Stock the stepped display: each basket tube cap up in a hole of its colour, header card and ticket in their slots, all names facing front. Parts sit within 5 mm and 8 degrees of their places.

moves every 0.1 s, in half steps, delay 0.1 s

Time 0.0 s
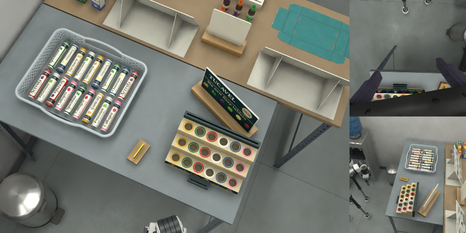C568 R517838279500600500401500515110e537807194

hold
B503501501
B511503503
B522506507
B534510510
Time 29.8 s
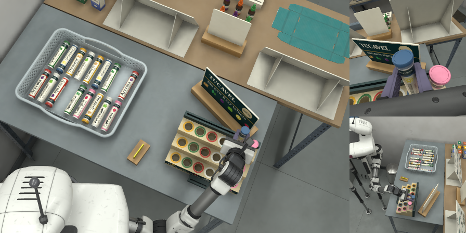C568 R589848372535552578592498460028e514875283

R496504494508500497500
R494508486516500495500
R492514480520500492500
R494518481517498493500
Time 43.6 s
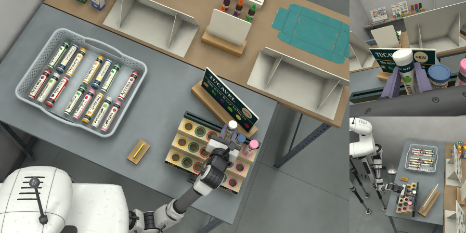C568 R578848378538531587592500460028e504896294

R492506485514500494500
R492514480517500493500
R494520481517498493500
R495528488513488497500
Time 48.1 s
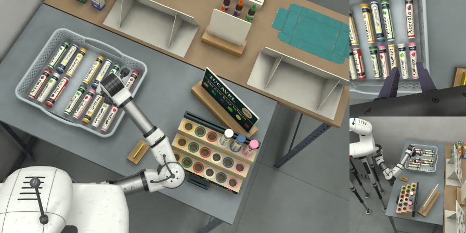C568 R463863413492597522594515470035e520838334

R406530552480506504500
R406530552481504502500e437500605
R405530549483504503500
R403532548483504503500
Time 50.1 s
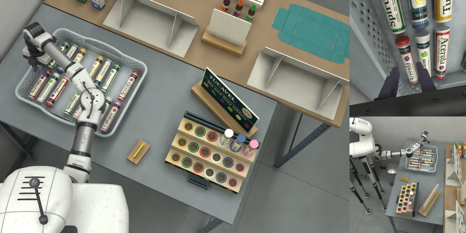C568 R385890451490597477591500458035e450840396

R502548501500496500500
R502558501
R500552500500498500500
R500546500
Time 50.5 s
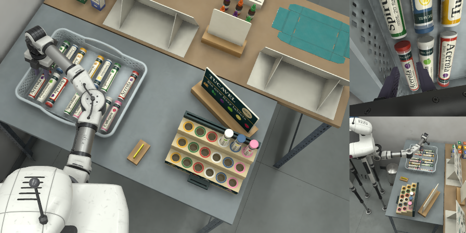C568 R385898451490597477592500460035e450844396

R500540500
R500524500
hold
R500500500
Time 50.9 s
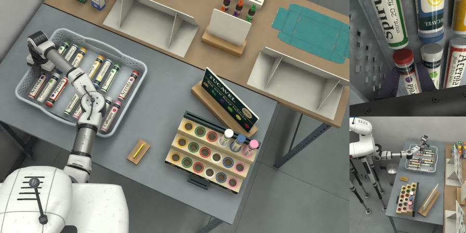C568 R385906451490597476592500460035e449848396

hold
R500500500500500500465
hold
hold
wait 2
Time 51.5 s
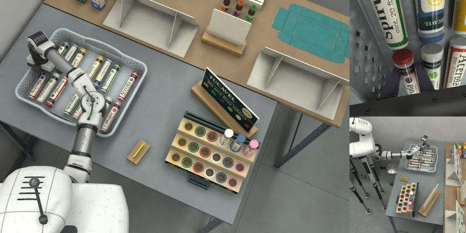C568 R385906451490597476592500460029e449848396

hold
R500494500
R500466500
R501434498
R509410491501500503500e519468498
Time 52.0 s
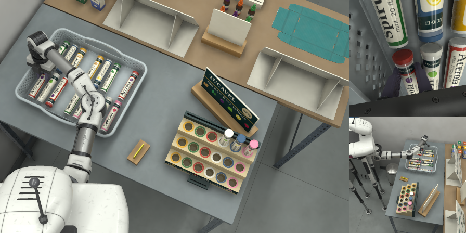C568 R385904451490597476592500460028e450847396

R517404479503502504500
R532406462505504504500
R544410446507504504500
R554418435509504504500
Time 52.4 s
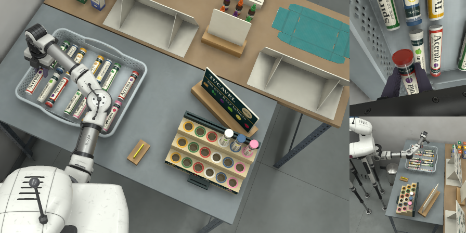C568 R388885447488597479591502459028e457839394

R557426430510502507500
R559432429512502508500
R562434428513500506500
R567436428515498505500
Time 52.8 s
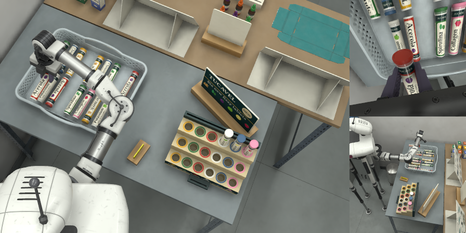C568 R399870433484598488590510458028e478833386

R568440429517496506500
R570444430521494508500
R572446431523492507500e584506421
R576448432527488509500
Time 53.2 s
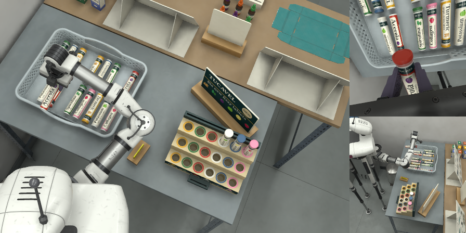C568 R413857418480598501590519462028e496830372

R579450434530486508500
R584456439532486507500
R585460441535486506500
R588466447537486507500
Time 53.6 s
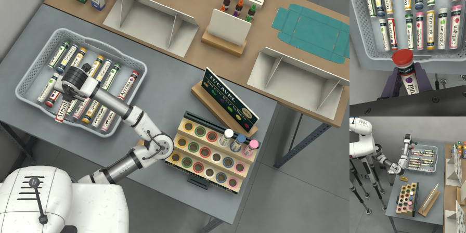C568 R428847405474595520592530475028e512834352

R593470452538486505500e544576388
R598474459538486503500e531592391
R601478463538488503500
R608482466538492503500e507586377
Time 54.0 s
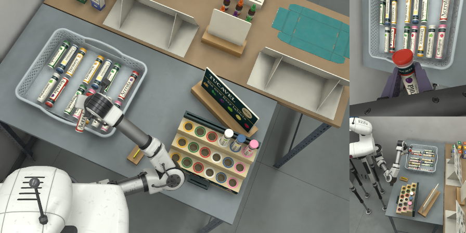C568 R447841394469586541593537493028e521849329

R612484468538496501500e498578372
R614486471534502499500e487574391
R614490476530506497500e477576415
R617492479527508495500
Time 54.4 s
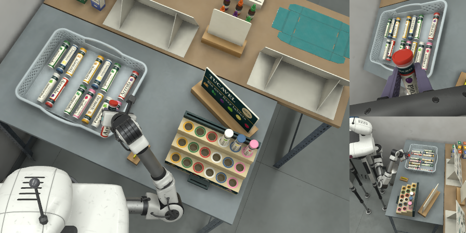C568 R469837387467572561592538506028e521866305

R619494480526510493500
R621494481524516492500
R621494481521518490500
R622494482518522486500
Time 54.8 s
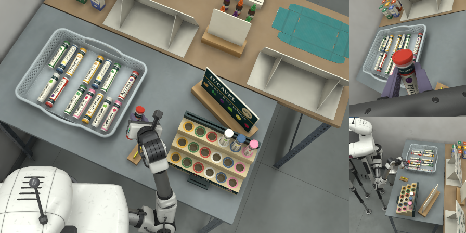C568 R493836383475560576594532506028e515879293

R625496481516524486500
R625498481515526483500
R625498481513526482500
R625498481511528481500
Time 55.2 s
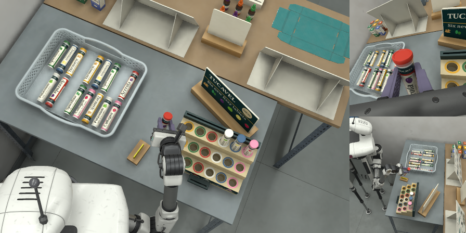C568 R519836378493553585597523494028e511884287

R626500479510530480500
R624508479511532478500
R620516479509532478500
R605520482505530480500
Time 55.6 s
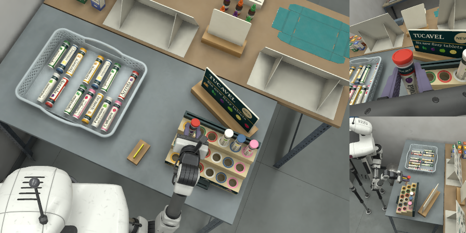C568 R544836373517546587596510476028e508887284

R582520487503524484500
R546512493503514490500
R516504499
hold
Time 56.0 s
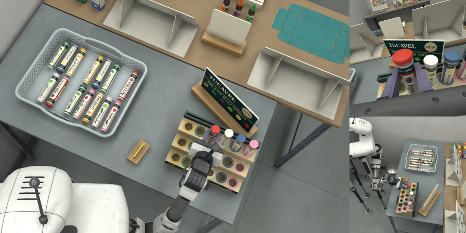C568 R561840370536540584592500461028e505891283

hold
hold
R509514522498500499500
R516528544496502500500
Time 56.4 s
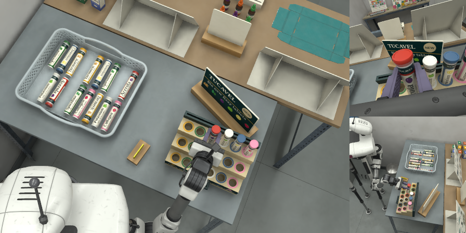C568 R561840370537540584592500460028e505891283

R519534552
R517526542
R513518529
R509510522
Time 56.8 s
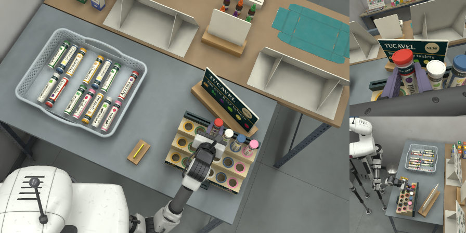C568 R565846380537542583591499460028e506892288

R507506517
R505504513
R503502508
R501500503503500499500
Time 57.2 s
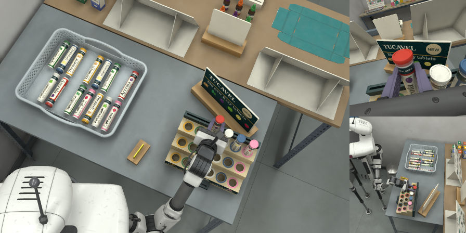C568 R567848383537542583591499459028e506892290

R497502492508500497500
R492506485514500494500
R492514480518500491500
R494520481517500493500
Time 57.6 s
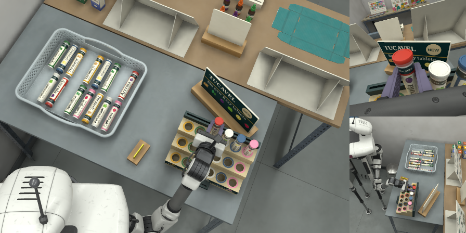C568 R566849381538535585591499459028e504896289

R497526487511500496500
R497528496505498498500
R498524499
R500516500
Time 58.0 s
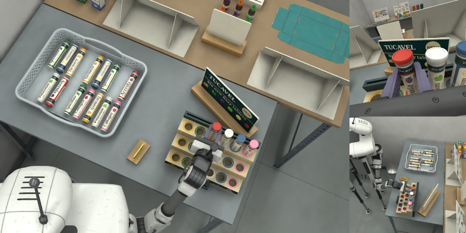C568 R565854379539528588592499460028e496904289

R500508500
hold
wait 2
R500500500499500502510
R500500500499500502507
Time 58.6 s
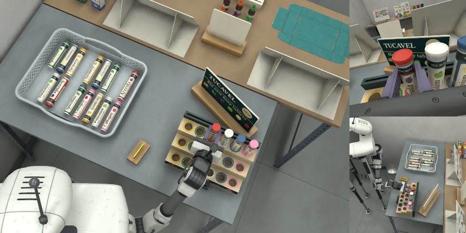C568 R565855379539528588592499460028e495906289

hold
hold
R498498495
R493494483e493510510
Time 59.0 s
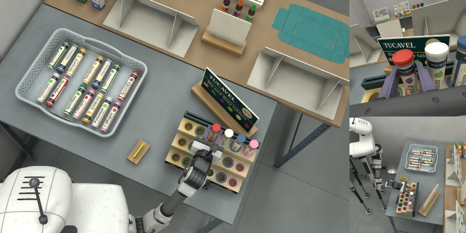C568 R565855379539529588592500460035e495906289

R487490467e487518518
R479486452e483518512
R459484457496502505500e492508503
R427486482484502514500e507492495
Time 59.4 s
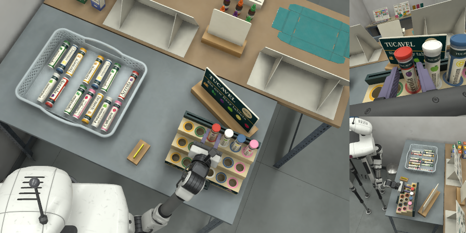C568 R562854373538529588592500460035e493908291

R399492515476500522500e528472489
R389498535473498527500
R388506547472498529500
R389510554472498529500
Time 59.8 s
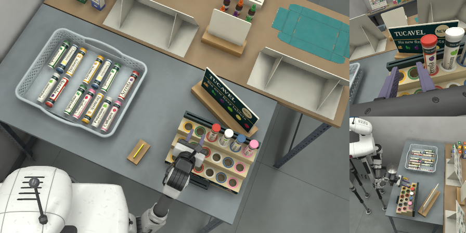C568 R545852374534544583591507459035e496904290

R392512561476496526500e549448526
R396514562479494525500e554432509
R397516565478494523500e559414498
R399520566478494523500e557406506
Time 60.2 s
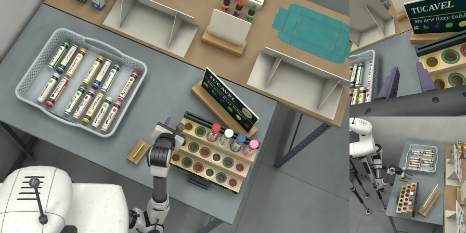C568 R523854386522563574590517459035e507894295

R401522570480494522500e545422540
R405524571480494522500e537436556
R406524574482492518500e530436570
R408524575483494516500e521448579
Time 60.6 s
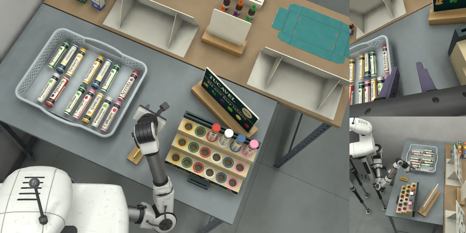C568 R503858400509576565588524459035e516877301

R408526575485494517500
R409526576486494515500
R411526577485494513500
R411526577486494511500
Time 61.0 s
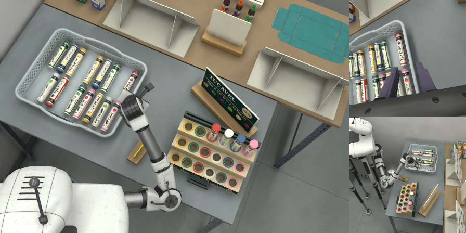C568 R484863416498583556586529459035e519869319

R413528578486494511500
R414528576487494509500
R414528576488494507500
R413528578490496506500
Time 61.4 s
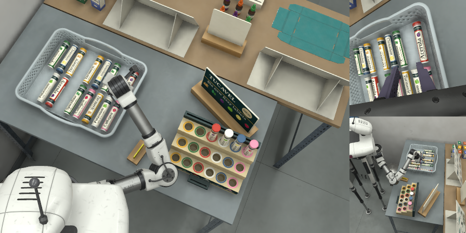C568 R467869432489588546586531460035e515865340

R415528578490496506500
R416530577489496504500
R417530578489496504500
R416530577490496502500
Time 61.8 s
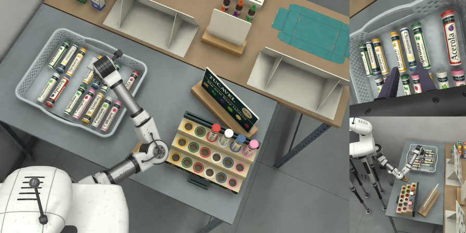C568 R449875448484591538586531459035e505861359

R416528577491496500500
R416528577492496498500
R416528577492498498500
R416530577491498496500
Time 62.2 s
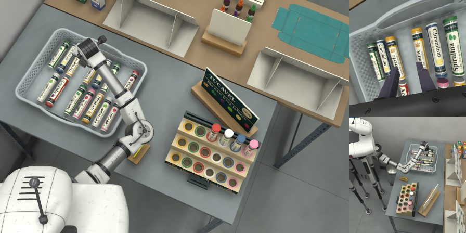C568 R432881464483594530587529460035e490857376

R414528576492498494500
R415528574494498495500
R420526568495498493500
R434522557496500494500
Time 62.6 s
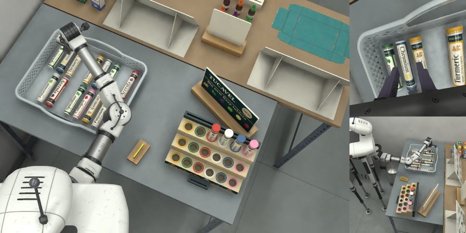C568 R414887479485596523588523459035e468852390

R454514540498500495500
R481506520
hold
hold
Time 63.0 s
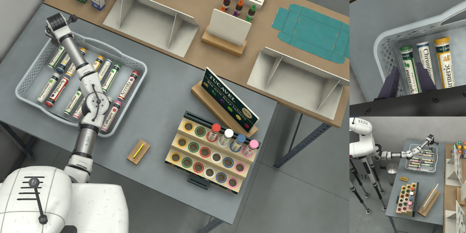C568 R404890487489597520589519459035e451847396

hold
hold
R496526503
R494550504500502500500
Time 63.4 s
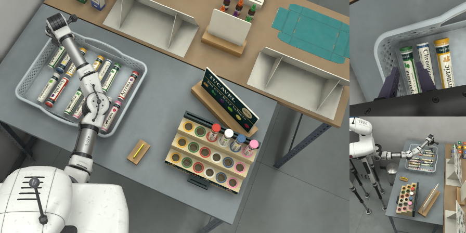C568 R404890487489597521589519459035e451848395

R491560505
R491550505500502500500
R492544503
R492538503
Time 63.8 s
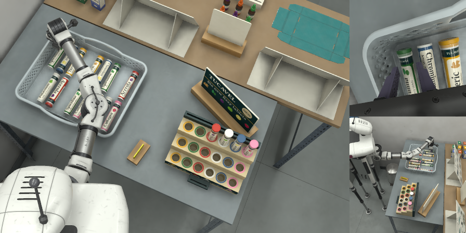C568 R403900488489597520589519458035e449852395

R496526503
hold
R500500500
hold
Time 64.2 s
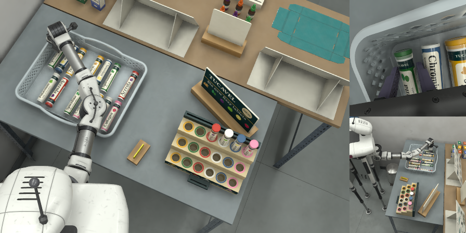C568 R402906488489597521589519458035e448854395

R500500500500500500465
hold
hold
hold
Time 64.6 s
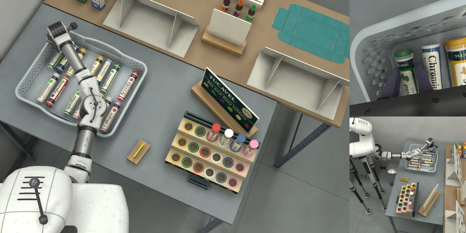C568 R402905488489597521589519458028e448854395

R500496500
R500468500
R500434500
R505408498499498502500e504462502
